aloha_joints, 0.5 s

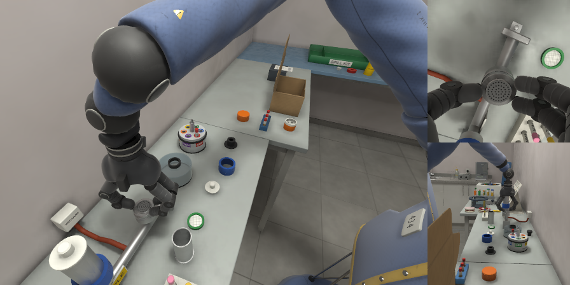R joints 131 -1 -115 97 -57 38 -21, 664 222 113, -1 4 -100, -85 -53 -1, 38, tips 0 -32 159, 15 29 160, -15 29 161. Torso joints 444. Camera 393 352 545, 41 -64 -65, -83 -56 3
[2.278, -0.021, -2.000, 1.685, -0.994, 0.657, -0.366, 0.25, 0.000, -0.032, 0.159, 0.015, 0.029, 0.160, -0.015, 0.029, 0.161, 0.444]

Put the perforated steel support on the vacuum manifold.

[2.277, -0.021, -2.001, 1.684, -0.994, 0.657, -0.367, 0.33, 0.000, -0.037, 0.159, 0.015, 0.035, 0.160, -0.015, 0.035, 0.161, 0.444]
